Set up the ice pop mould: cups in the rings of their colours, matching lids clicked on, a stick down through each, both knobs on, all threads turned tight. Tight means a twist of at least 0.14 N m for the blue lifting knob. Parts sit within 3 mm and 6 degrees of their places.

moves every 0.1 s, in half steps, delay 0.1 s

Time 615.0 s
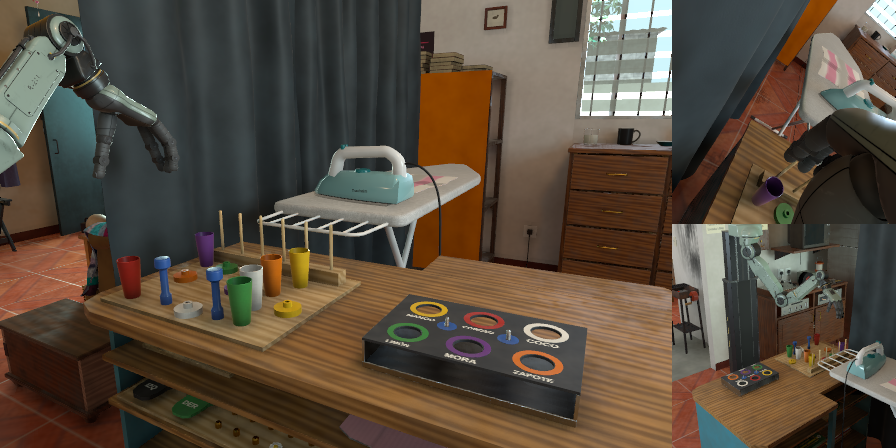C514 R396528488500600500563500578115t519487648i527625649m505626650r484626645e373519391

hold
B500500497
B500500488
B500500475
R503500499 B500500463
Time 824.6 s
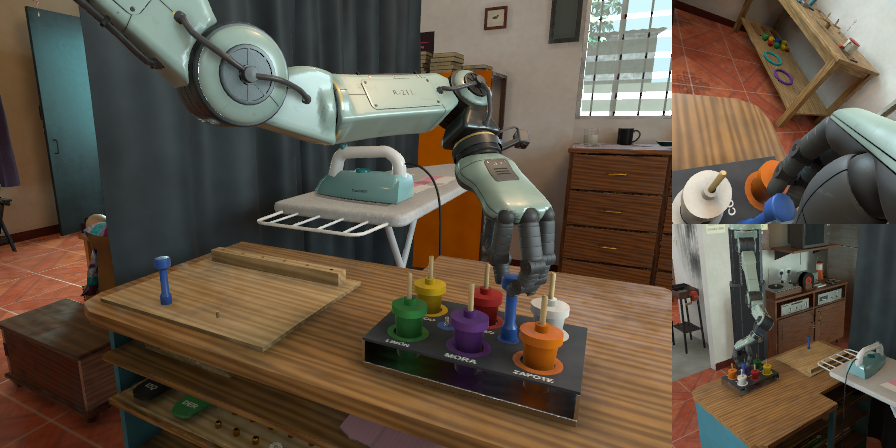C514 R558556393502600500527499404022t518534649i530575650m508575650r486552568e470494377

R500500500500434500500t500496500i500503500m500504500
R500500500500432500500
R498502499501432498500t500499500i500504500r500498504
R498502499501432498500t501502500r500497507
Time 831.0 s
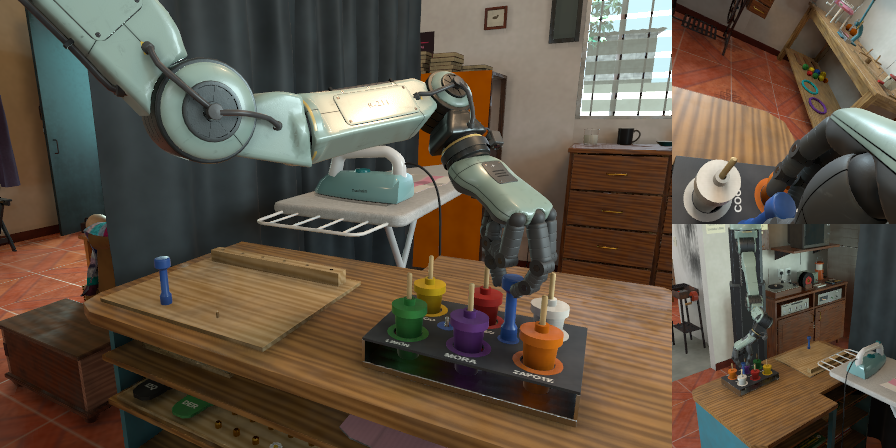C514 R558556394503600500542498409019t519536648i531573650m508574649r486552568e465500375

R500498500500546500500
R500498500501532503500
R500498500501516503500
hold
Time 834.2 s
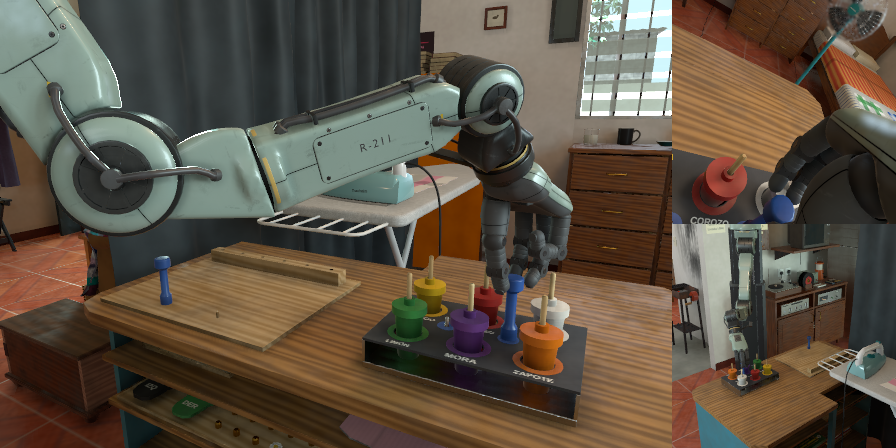C514 R557555394500600502577499564028t519533649i531580650m508580650r486549579e455513350

R500500500501432503500
R500500500499432502500
R502500501499432502500
R500500500501432503500
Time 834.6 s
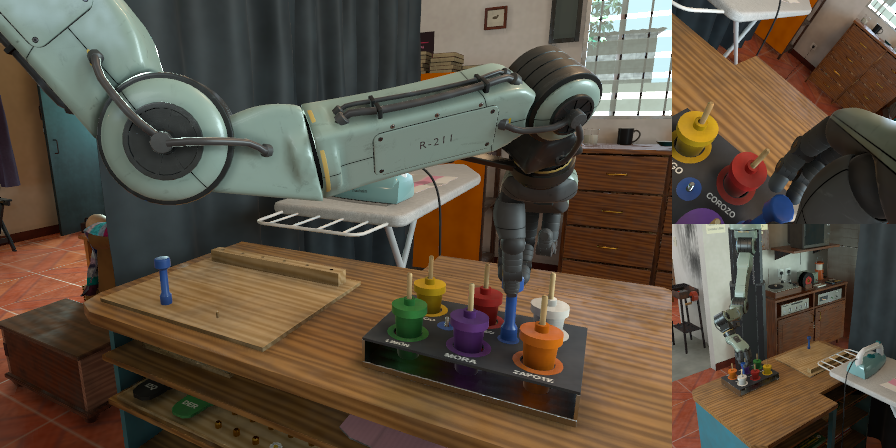C514 R557555394499600502535498594028t519533649i531580650m508580650r486549579e467506349

R501498498501438503500
R501498498499446502500
R500500500499452502500
R499500502500460500500
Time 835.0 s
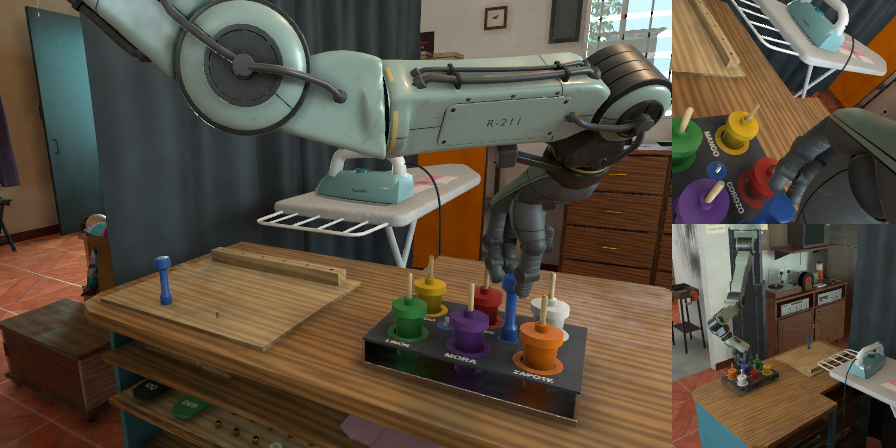C514 R558555393498600501488498599028t519533649i531580650m508580650r486549579e483492350

R499498502500470500500
hold
R500498500500496500500
hold
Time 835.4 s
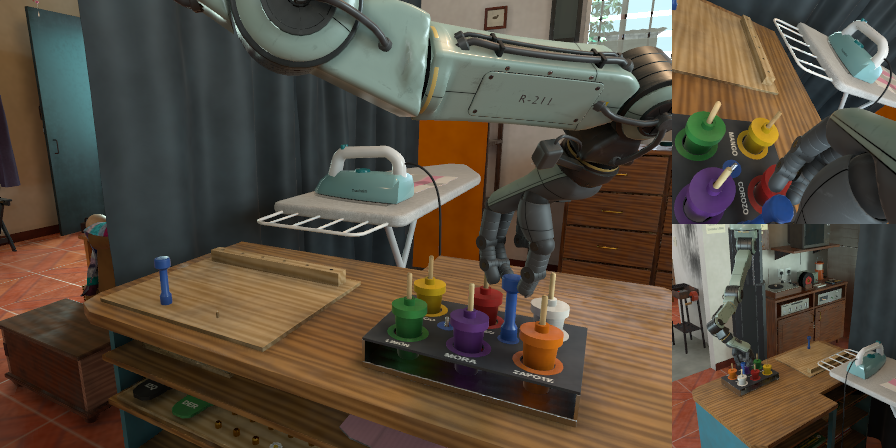C514 R558555394497600501467498594029t519532649i531580650m508580650r486549579e491481353

hold
R500502500t500503500i500495499m501498500
R500504500t500505500i500493499m501495500
Rt501500500i500494500
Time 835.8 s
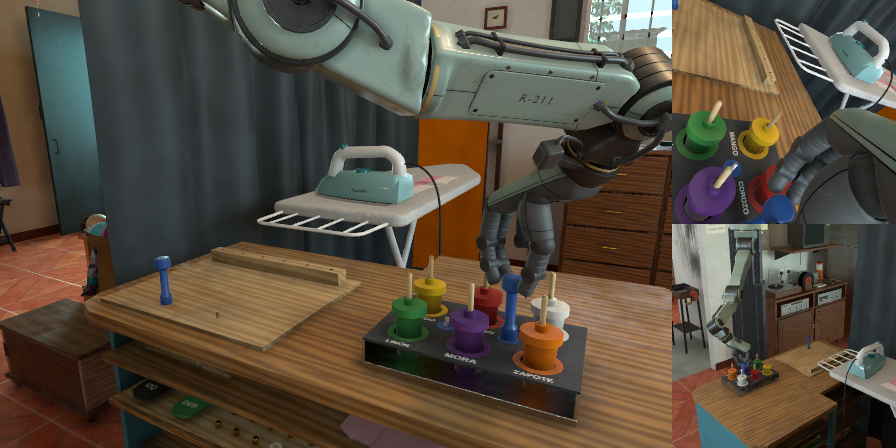C514 R558555394497600501466498594026t519533649i531577650m508579650r486549579e492480353

R498502499t500499500i500496500m500495500
Ri500501500m500495500
R500502500498502499500t500502500i499499500m499500500
R500502500498514499500t501509498i499496499m499498499r500500499
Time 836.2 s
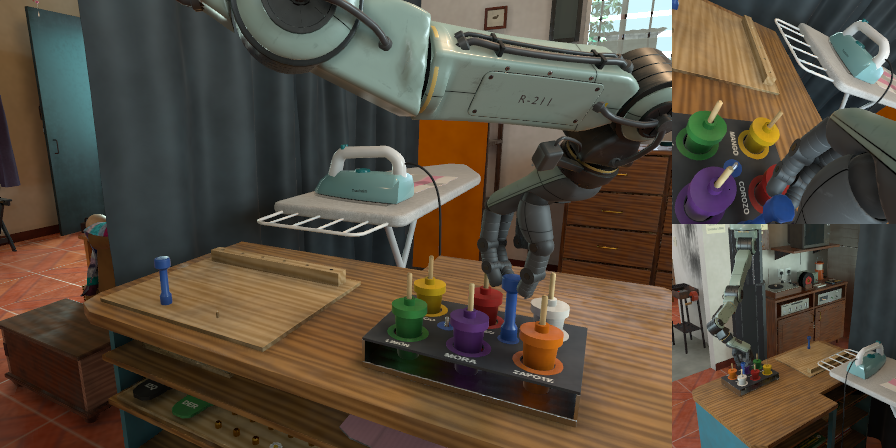C514 R557556394497600501466498594023t519532649i531574650m509574650r486549579e491481353

R501502498500530500500t501514496i499493498m499496497r500500496
R501500498502542501500i499493498m500495498
R500500500500548500500t502514497i499492498m500494498r500500496
R499500502500552500500t503516496i498491497m500493497r500500497
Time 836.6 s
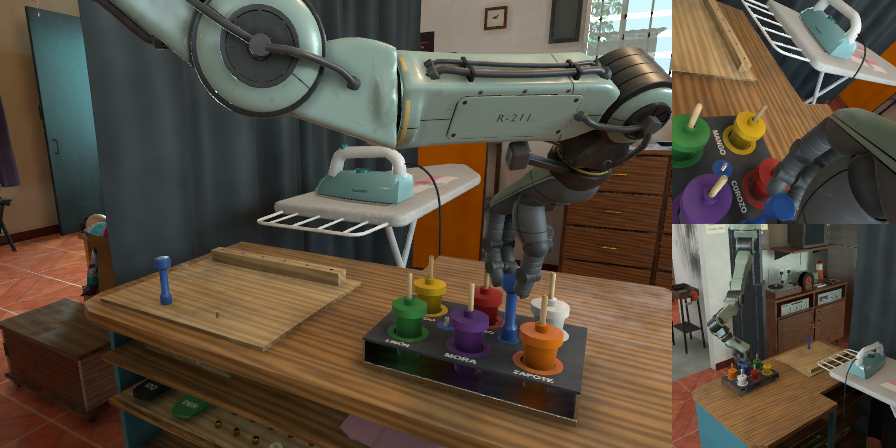C514 R558556393497600501490498600019t519535648i531573650m508574649r486549576e484490351

R500500500500560500500t503518495i498490497m500492497r500501497
R500500500501566498500r500501497
R498500499501568498500r500501497
R498500499500568500500r500501497
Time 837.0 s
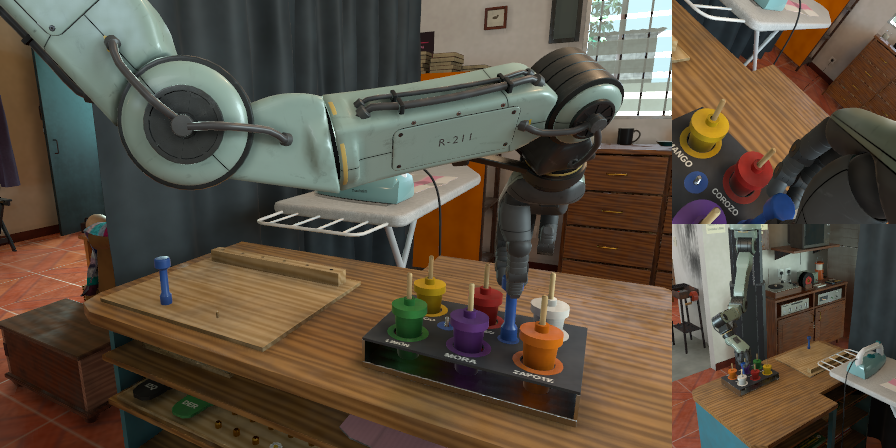C514 R558556394498600502536499593019t519535648i531573650m508573649r486550572e470504349

R499500502500570500500
R499500502500568500500r500501497
R499500502498564499500
R499500502498562499500
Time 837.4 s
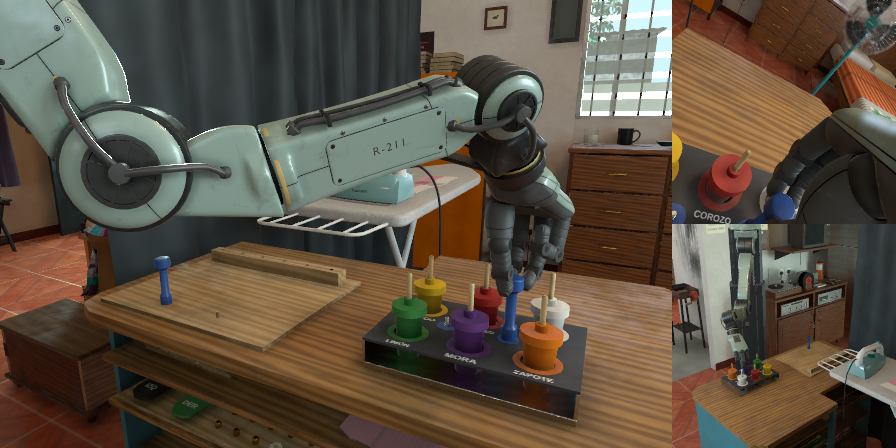C514 R558556394499600503578499563019t519536648i531573650m508574650r486551568e456513350

R499500502498562499500
R499500502498562499500
R499500502498562499500
R500500500498562499500
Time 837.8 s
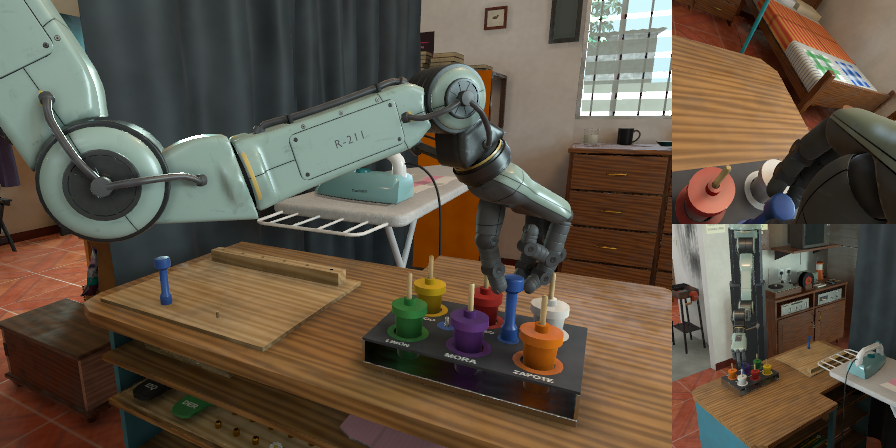C514 R558556394501600503598498520019t519536648i531573650m508574650r486551567e449516353

R500500500498564499500
R499500502499564502500
R499500502499566502500
R499500502497568501500
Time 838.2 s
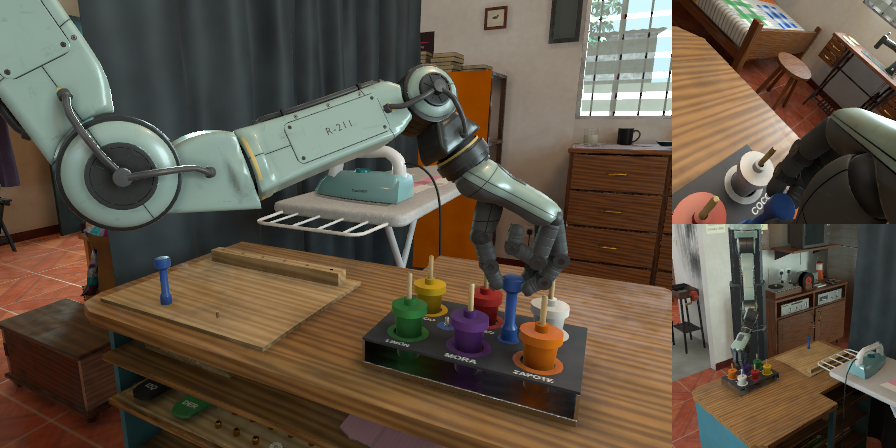C514 R558556394502600503596499472019t519536648i531573650m508574650r486551567e449515358

R499500502497568501500
R499500502497568501500
R499500502499570502500
R500500500499570502500
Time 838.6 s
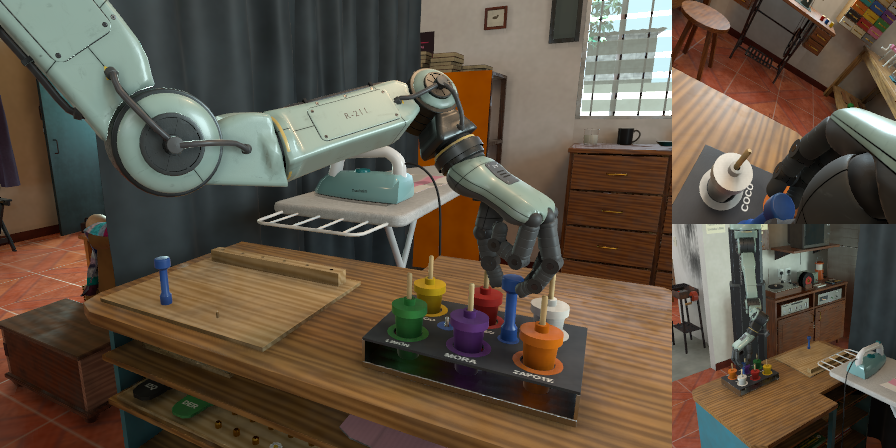C514 R558556394504600501569498428019t519536648i531573650m508574650r486551567e456509367

R500500500499566502500
R499500502499562502500
R501500503499556504500
R501500503499546504500
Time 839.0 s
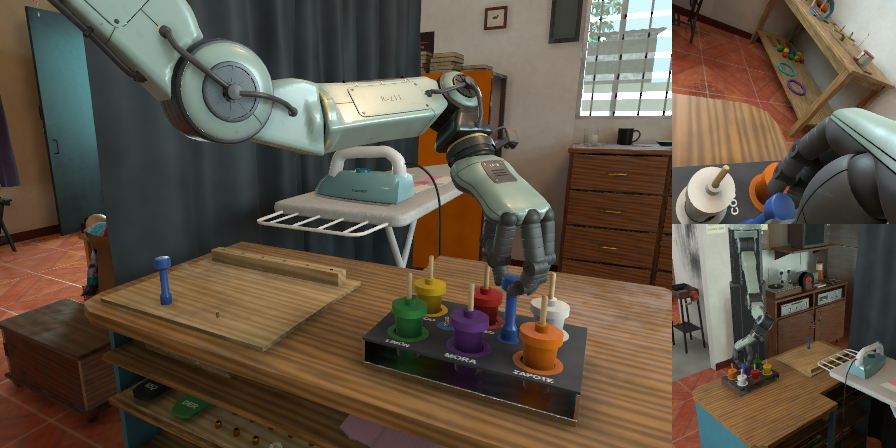C514 R558556394504600500526498404019t519536648i531573650m508574649r486551567e468497376

R500498500499532502500
R500498500499516502500
Rt505518495i498490496r500501500
hold
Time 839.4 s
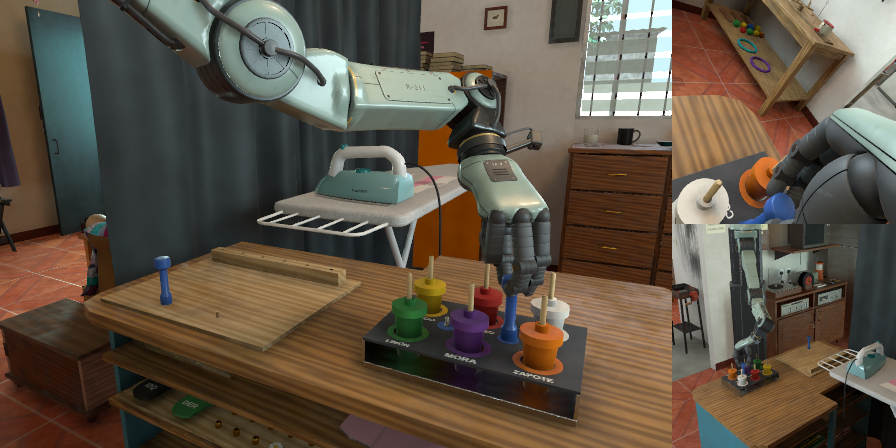C514 R558556394503600498507498400019t518536648i531573650m508574650r486551567e477486381

hold
Rt502511497i499494498m500495498
R500496500502498501500t500502500i500499500m500499500
R500496500502486501500t499500500i500501500m500501500
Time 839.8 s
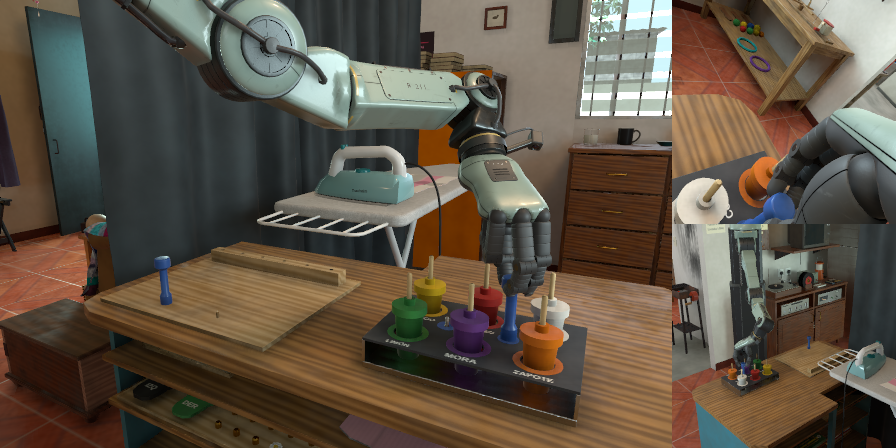C514 R558556394502600498507498400019t519535648i531573650m508574650r486552567e477486381

R500498500500470500500t500499500
R499498502500454500500m500501500
R499500502500444500500t500499500i500501500m500501500
R498500499501440498500t500497500i500503500m500503500
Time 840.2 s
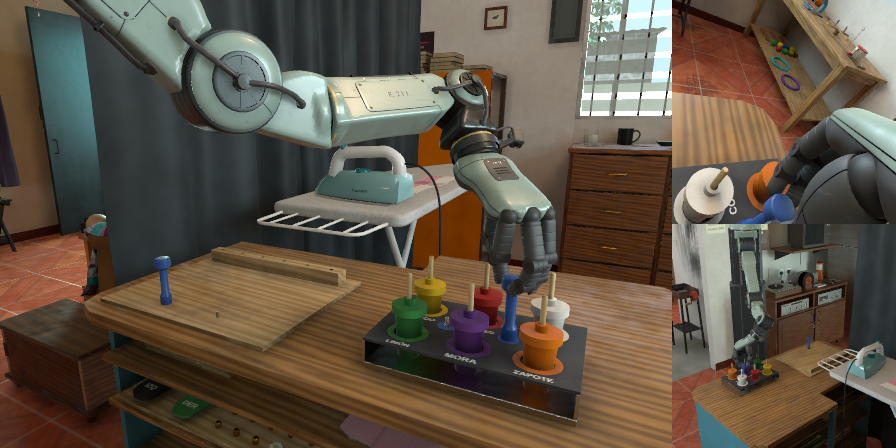C514 R558555394502600500533499406023t519534649i531575650m508576650r486552567e470494377

R498502499501436498500m500503499
R500502500500432500500t500499500
R500502500500430500500t500501500i500502500m500502500r500498504
R499502497501432498500i500502500r500499506
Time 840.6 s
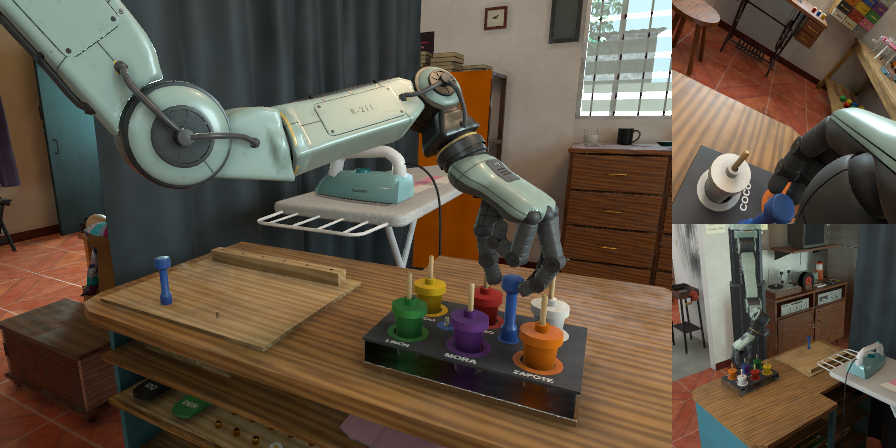C514 R558555394502600501575499433028t519531649i531578650m508579649r486552567e458507369

R499502497501432498500r500499506
R500500500500432500500r500499507
R500500500502434501500
R501502498502436501500r500498505
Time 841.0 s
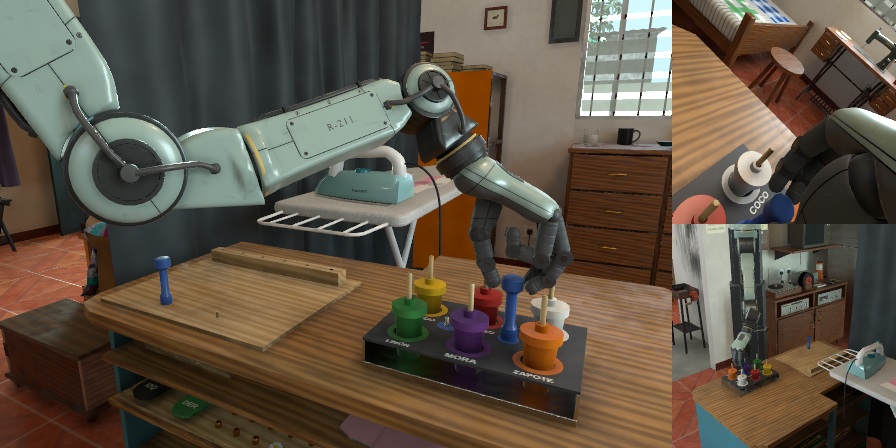C514 R558555394502600501598498480028t519532649i531580650m508580650r486550576e450514360

R501502498502438501500
R501502498502438501500
R500502500502438501500
R500502500502438501500
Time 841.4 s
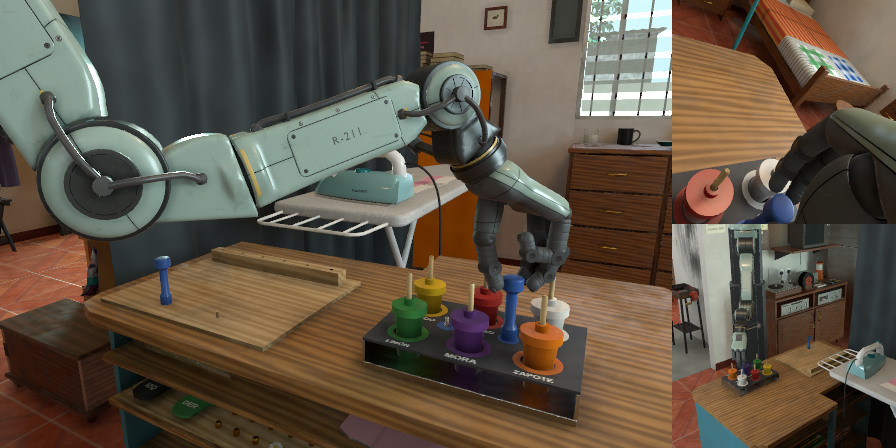C514 R557555394501600502596499527028t519532649i531580650m508580650r486548579e449516354

R500502500502438501500
R501502498502438501500
R503500499501436503500
R500500500499434502500
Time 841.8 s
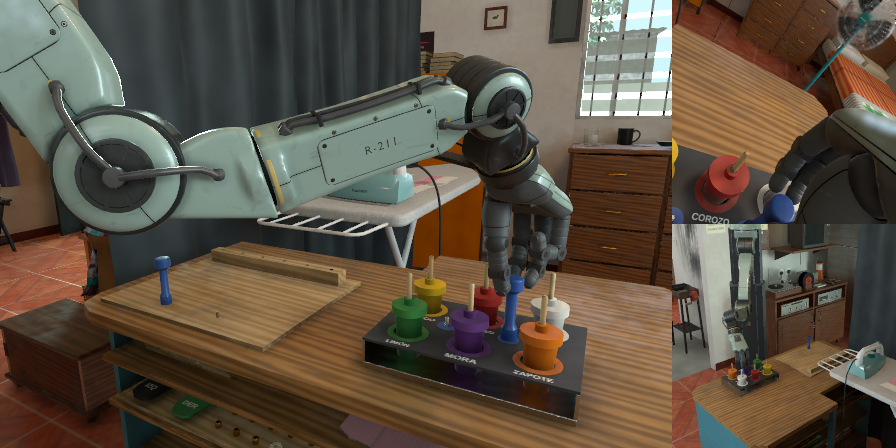C514 R557556394500600503573498569028t519532649i531580650m508580650r486548579e455513350

R500500500499432502500
R500500500501430503500
R500500500501430503500
R500500500501434503500
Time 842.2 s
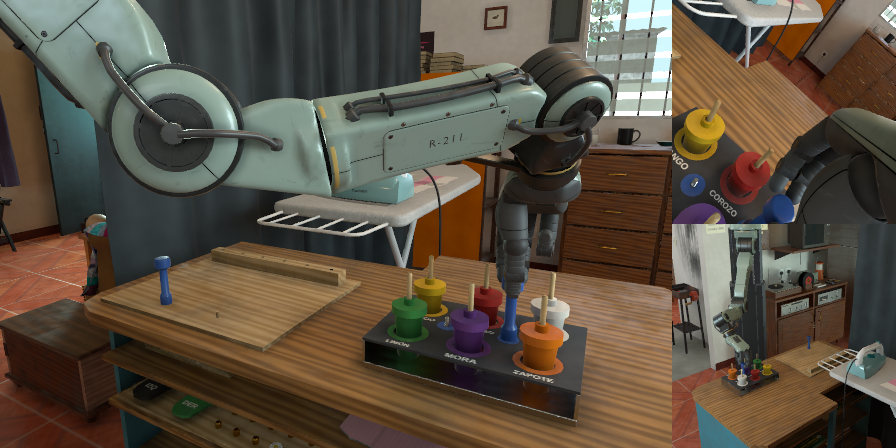C514 R557555394499600502528498596028t519532649i531580650m508580650r486548579e468505349

R501498498499440502500
R501498498500446500500
R500500500500452500500
R499500502499458502500
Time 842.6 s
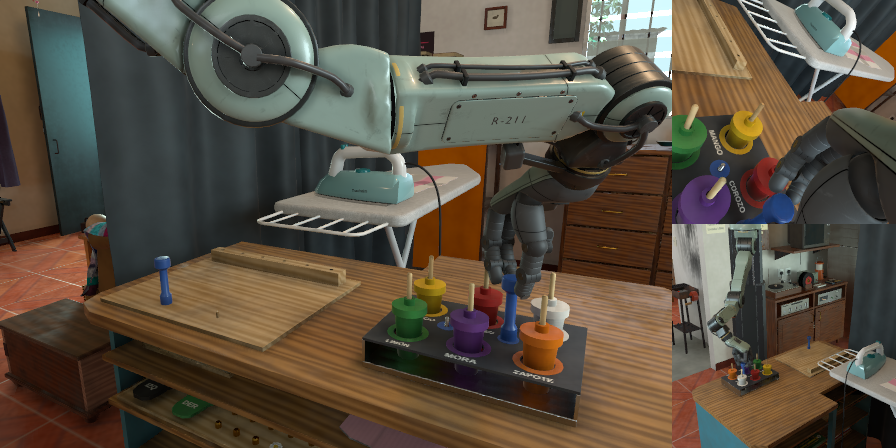C514 R558556394498600501484498599028t519532649i531580650m508580650r486548579e483492350

R499498502499470502500
R500498500500486500500
hold
hold
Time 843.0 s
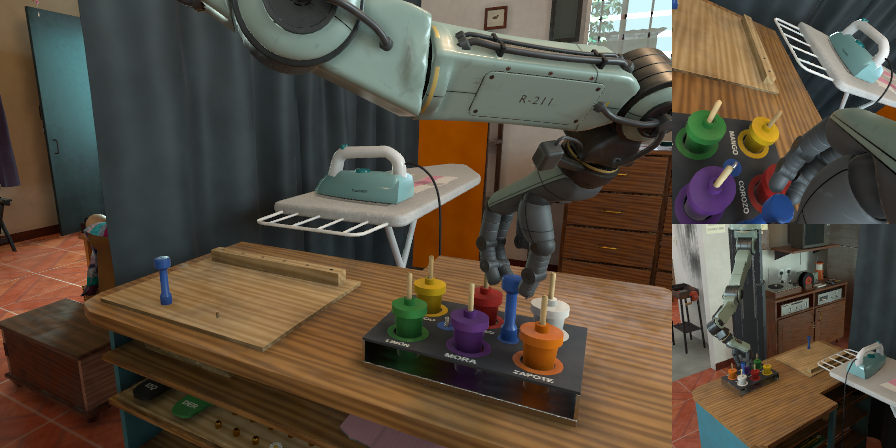C514 R558556394497600501466498594028t519532649i531580650m508580650r486548579e491481353

hold
hold
R500502500
hold
hold
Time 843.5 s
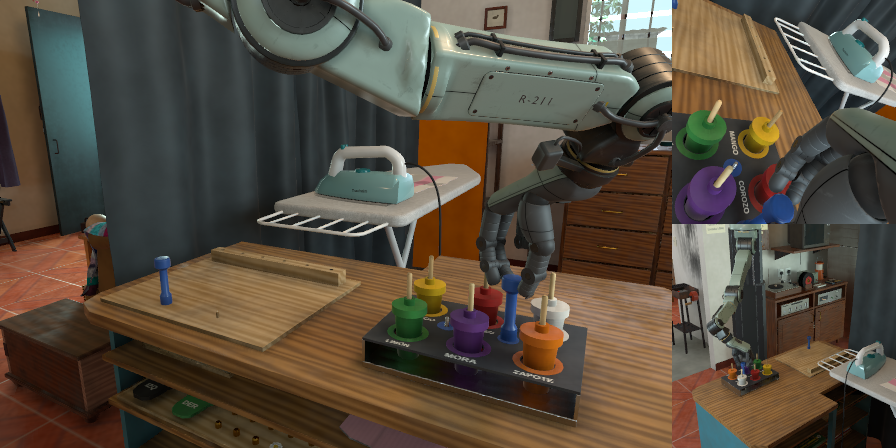C514 R558556394497600501466498594028t519532649i531580650m508580650r486548579e491481353

R500500500t500501500i500499500m500499500
R500502500t500505500i500495500m500496500
Rm500495500
Rt501500500i500494500m500495500
Rt500499500i500494500m500495500
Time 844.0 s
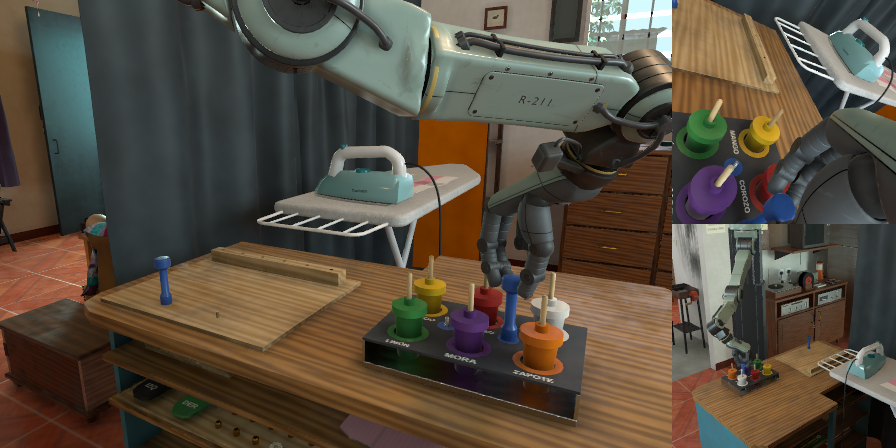C514 R558556394497600501467498594023t519534649i531576650m508576650r486548579e491480353

R499502502500502500500t501505499i500498499m500499499
R500502500500514500500t501514497i499496498m500497498r500501498
R501502498500528500500t502521494i499494497m500495497r500500496
R500500500500540500500t502521494i498492498m499493497
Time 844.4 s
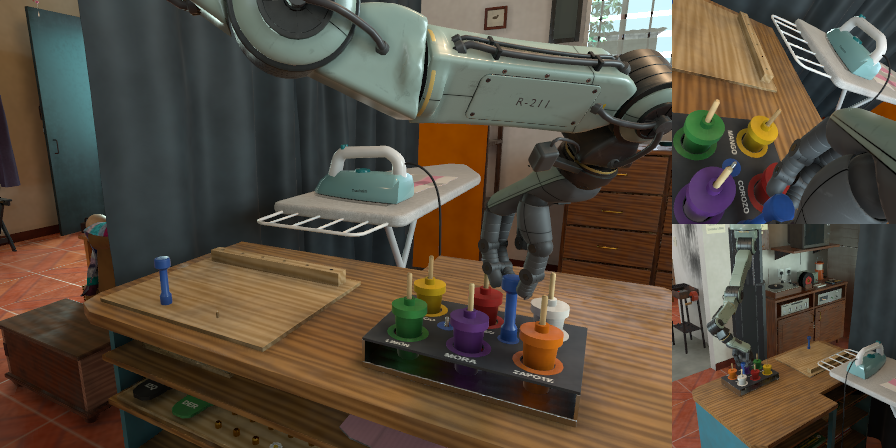C514 R558556394497600501471499596021t519534649i531574650m508574649r486548579e490483352

R497500501500548500500i498491497m499492497r500500497
R497500501500554500500r500500497
R499500502500560500500t504519494r500500497
R500500500501566498500r500501497
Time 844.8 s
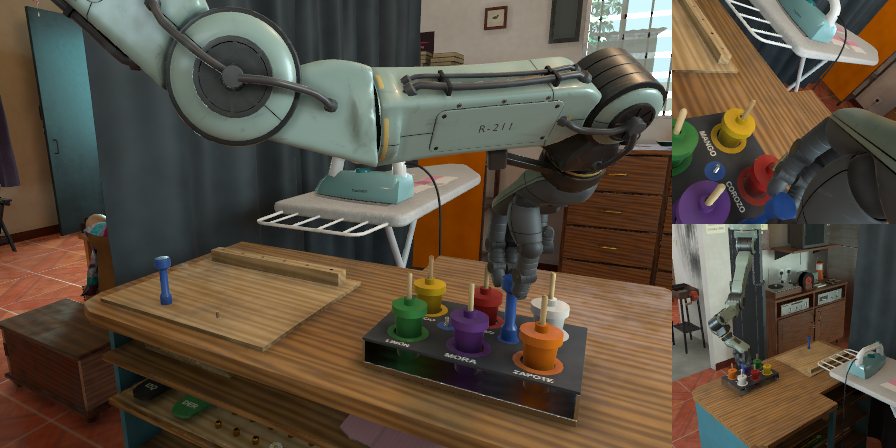C514 R557556393497600501505499600019t518536648i531573650m508574649r486548574e478497349

R500500500501570498500r500501497
R499500502500570500500
R499500502500568500500r500501497
R499500502501568498500
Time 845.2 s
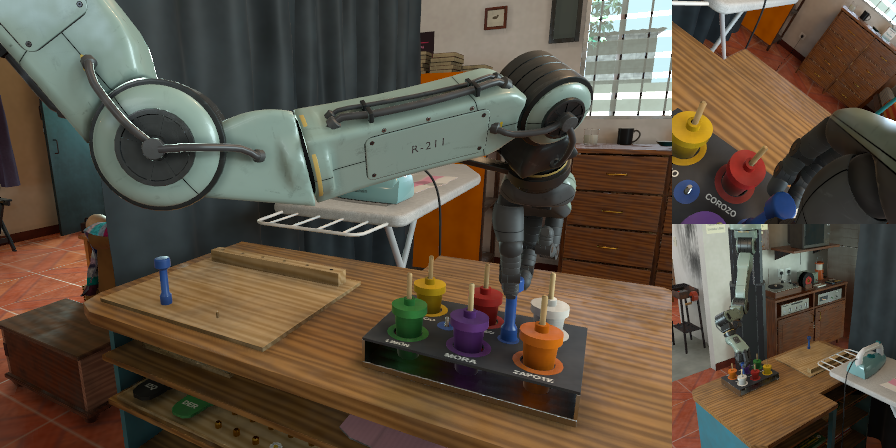C514 R557556393498600503554499584019t518536648i531574650m507574649r486549571e462509349

R499500502499566497500
R499500502498564499500r500502498
R501500503500562500500
R501500503500562500500
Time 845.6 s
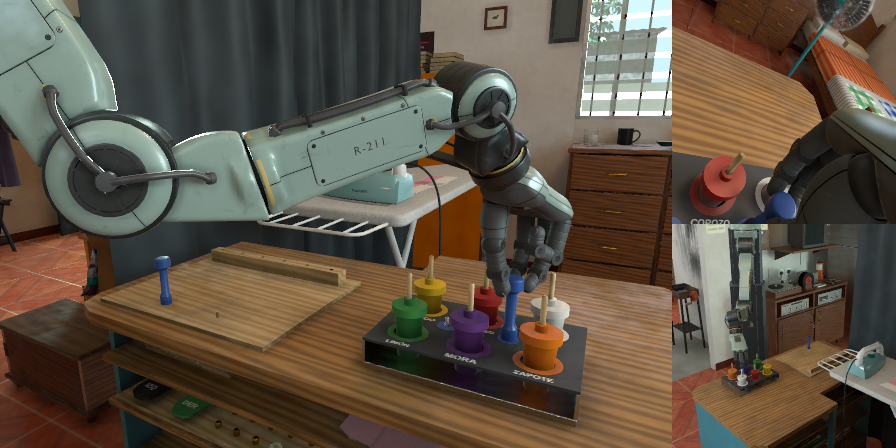C514 R557556393500600503588499548019t518537648i531574650m507574649r486551568e452515351

R500498500498562499500
R502498501498562499500
R501500503498564499500
R500498500498566499500
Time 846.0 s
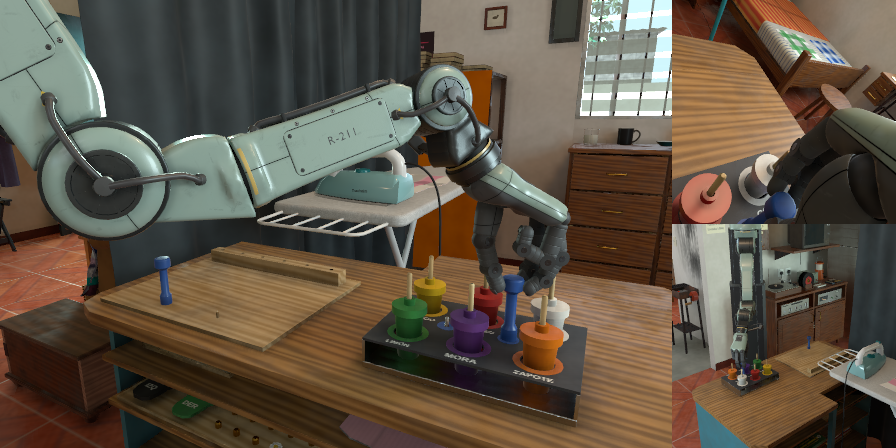C514 R557556394501600503600499503019t519536648i531574650m507574649r486552567e448516355

R502498501498566499500
R502500501498568499500
R502498501500568500500
R502498501499568502500
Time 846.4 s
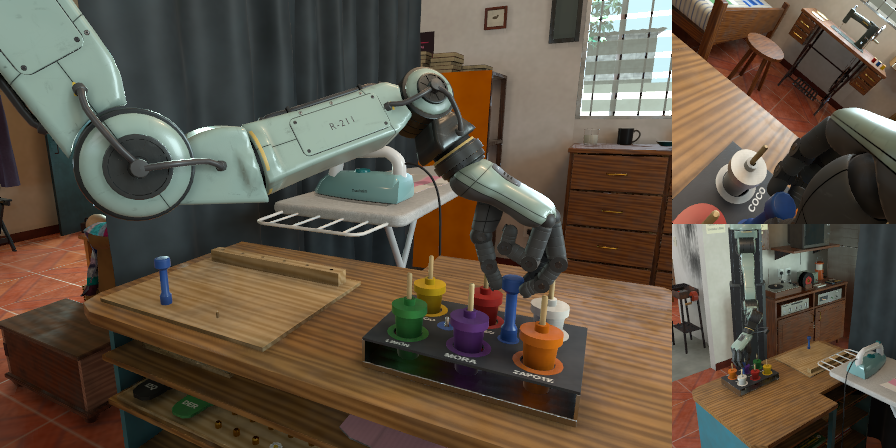C514 R557556394503600502589498454019t519536648i531574650m507574649r486552567e452512363

R502498501499568502500
R502498501497570501500
R500498500497568501500
R502500501499562502500
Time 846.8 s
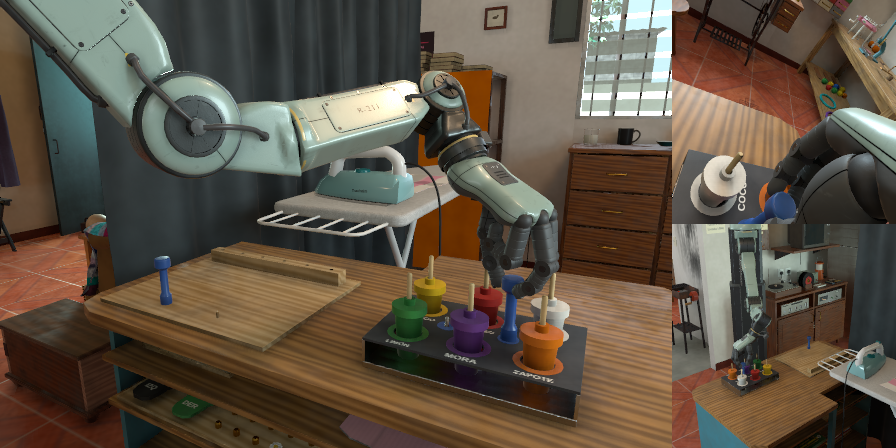C514 R558556394503600500553498415019t519536648i531574650m507574649r486552567e462503372

R502498501501556503500
R501498498499546502500
R501498498499532502500
hold
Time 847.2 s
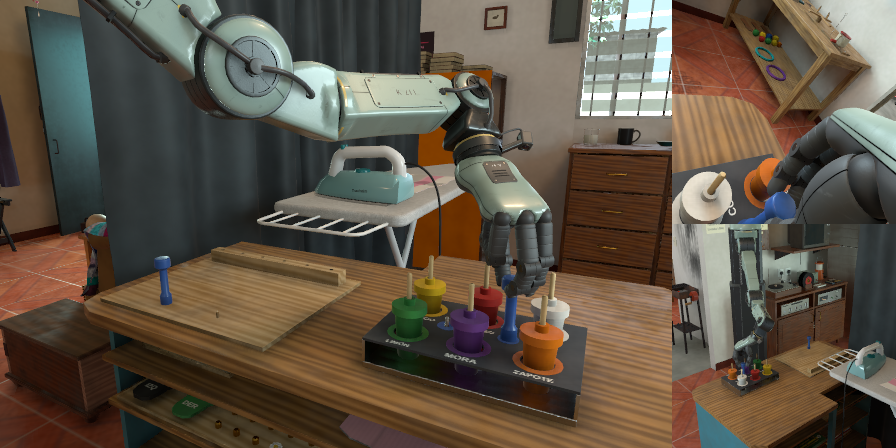C514 R558556394503600499514498401019t518536648i531574650m507574649r486552567e474489380

R501498498500504500500
hold
hold
R500496500t502512497i499494498m500495498
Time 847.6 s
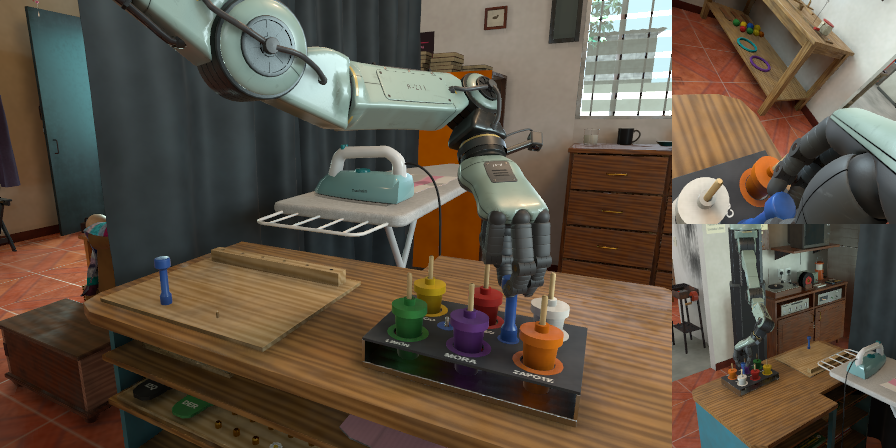C514 R558556394503600498507498400019t519536648i531574650m507574649r486552567e477486381

R500496500502498501500t500502500i500499500m500499500
R500496500502484501500t500499500i500501500m500501500
R500496500500470500500
R500498500500456500500t500500499i500501500m500501500
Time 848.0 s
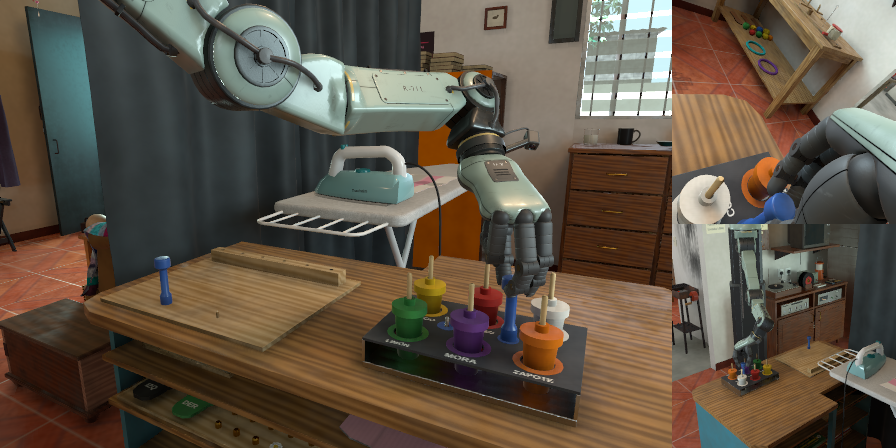C514 R558556394502600499515499401022t519534649i531575650m507575650r486552567e475488380

R498500499500446500500t500500499i500501500m500501500
R499500497500438500500t500498500i500502500m500503500
R500500500501434498500t500498500
R500502500501432498500m500501500
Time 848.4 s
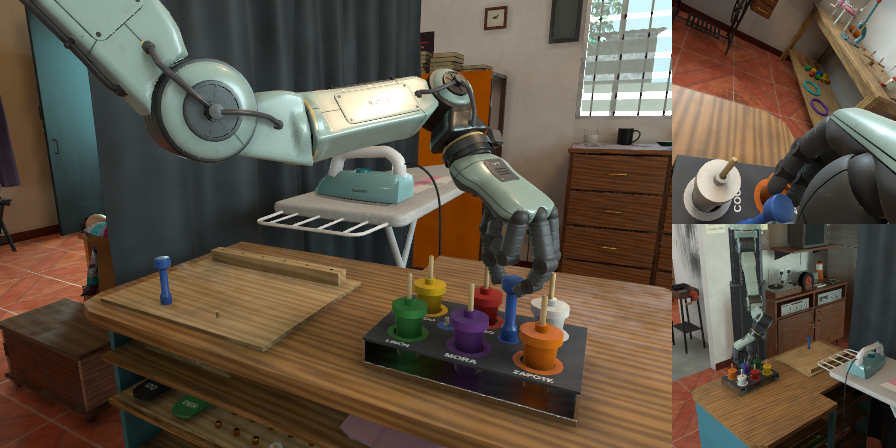C514 R558555394502600500555499416025t519533648i531577650m507578650r486552567e464501373

R498502499500432500500i500502500m500501500r500499502
R498502499500432500500t501500500r500498506
R501502498501432498500
R501502498503432499500i500501500m501501500r500499506
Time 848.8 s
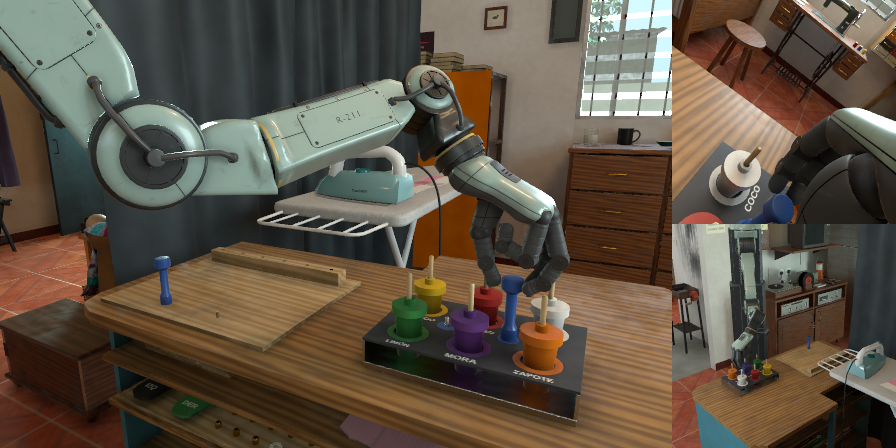C514 R557556394502600501589498455028t519532648i531579650m507579650r486550571e453511364

R500500500502434501500r500499506
R500500500502436501500r500499506
R500502500502438501500r500499504
R500502500502438501500
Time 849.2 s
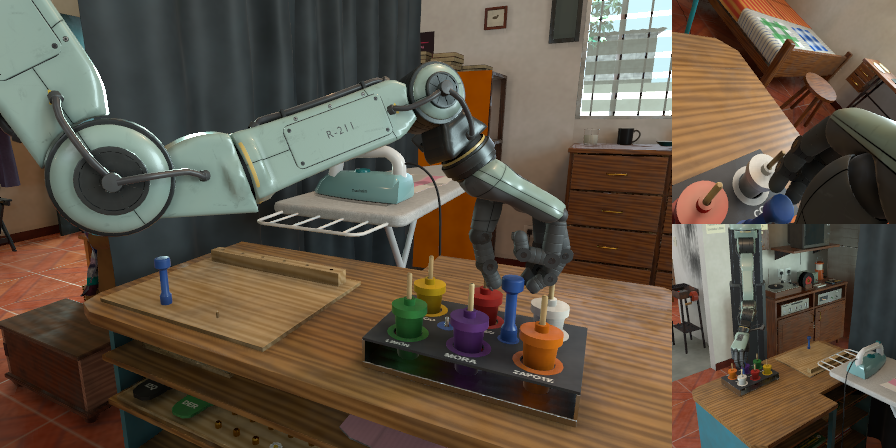C514 R557555394501600502600499504028t519532648i531579650m508580650r486549578e448515356

R500500500502438501500
R501500498502438501500
R501502498502438501500
R502502501502438501500
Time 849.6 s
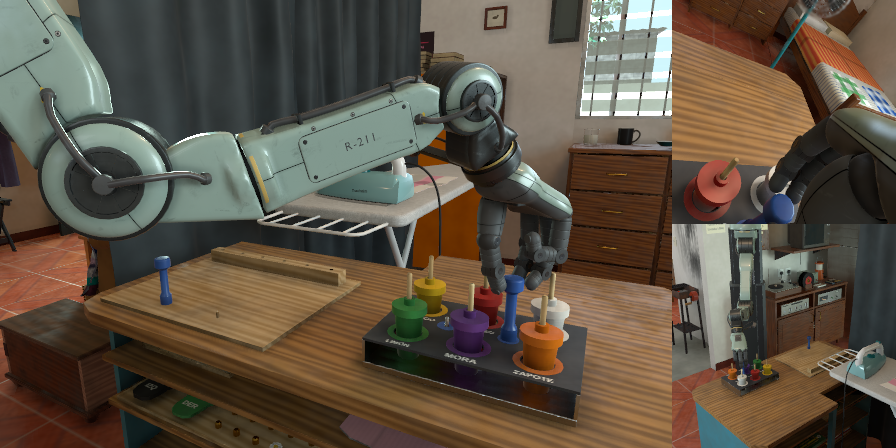C514 R557555394500600502587498549028t519532648i531579650m508580650r486549579e451515351

R502500501502436501500
R500500500501432503500
R500500500499430502500
R500500500499432502500
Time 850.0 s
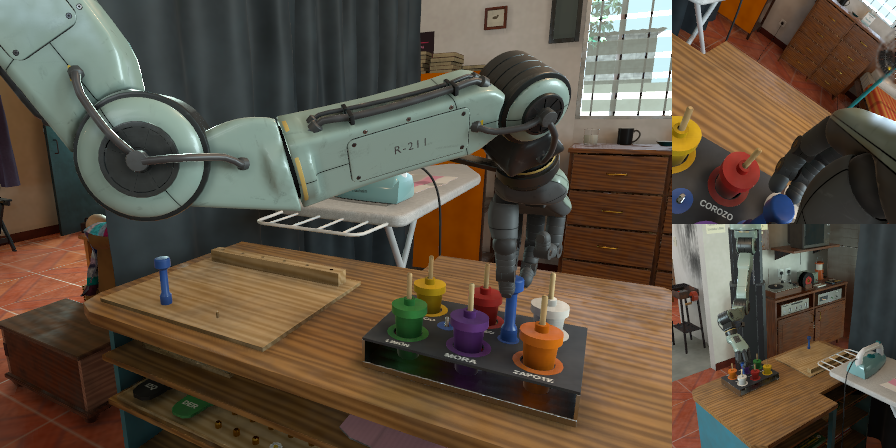C514 R557556394500600502552498585028t519532648i531579650m508580650r486549579e460510349

R500500500501432503500
R500500500501432503500
R501498498499440502500
R500498500499446502500
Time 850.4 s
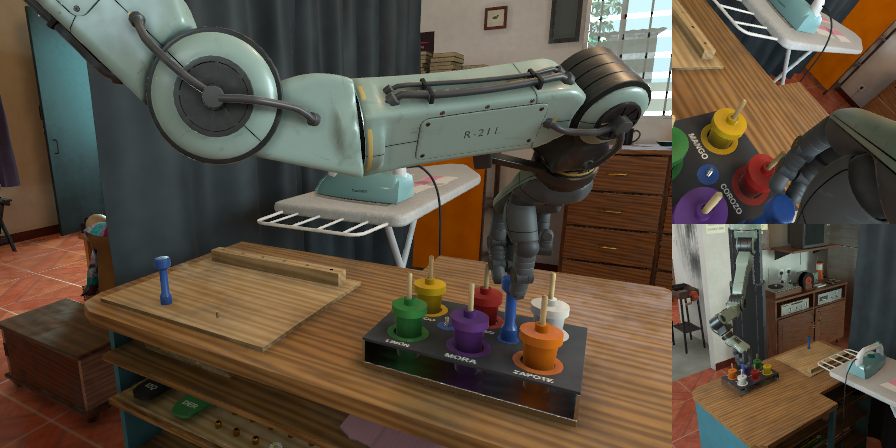C514 R557556394498600502504498600028t519532648i531579650m508580650r486549579e476499349

R500500500499452502500
R500498500500458500500
R500498500500470500500
R500498500500486500500
